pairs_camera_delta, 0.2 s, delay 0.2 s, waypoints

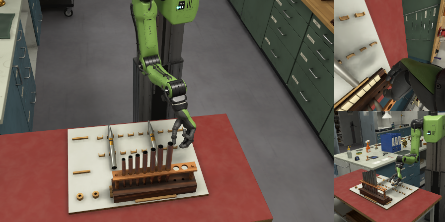R 47 130 1501, -35 92 -17, 82 39 43, 24, tips 15 27 124, 23 66 125, 6 66 125, -10 40 66. Base. Camera 2167, 6 -73 -68

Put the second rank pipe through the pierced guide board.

position x=+1 y=-6 z=+9 rotation rx=+3.6 ry=-1.7 rz=+0.7 grip=-1 thumb thumb_x=+0 thumb_y=+0 thumb_z=+0 index index_x=+0 index_y=+0 index_z=+0 middle middle_x=+0 middle_y=-2 middle_z=+0 ring ring_x=+0 ring_y=+0 ring_z=-1 | base forward=+0 left=+0 turn_left=-0.1
